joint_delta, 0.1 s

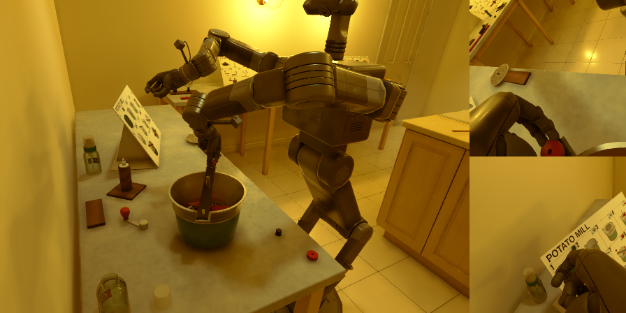R joints 120 57 -117 123 -137 86 -17, 526 -296 333, 74 20 -64, 25 -97 0, 27, tips 16 17 106, 16 76 107, 6 44 74, -10 40 66, -22 39 60. L joints 105 13 -119 84 -31 56 95, 393 -40 174, 1 0 -100, 62 78 1, 20, tips 15 -28 124, 23 -62 125, 6 -64 125, -10 -42 56, -22 -42 51. Torso joints 378. Base. Camera 722 721 584, -43 -80 -43, -89 45 5

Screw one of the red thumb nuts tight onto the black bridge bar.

R500500500500500500500501t500500500i501501500m500500500l500500500 L449411546348465751252485t501480494i498509497m500512495r500500500l501501500 B500500500
